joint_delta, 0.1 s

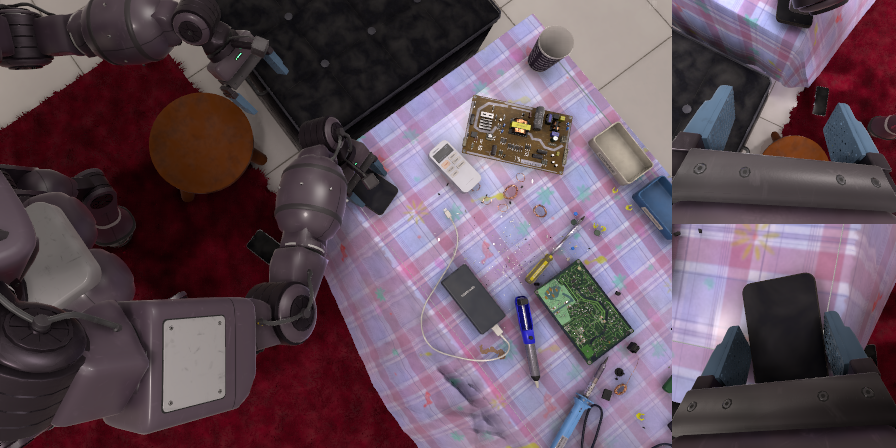R joints 75 33 -44 74 1 -98 -60, 749 -227 28, 21 -63 -75, -95 -31 -1, 73. L joints 58 27 -18 105 50 -67 143, 681 31 150, 21 -68 -70, -95 -30 1, 90. Torso joints 13. Camera 563 -362 1058, 8 10 -99, 80 -59 0

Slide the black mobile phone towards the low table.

R501494495488497511501520
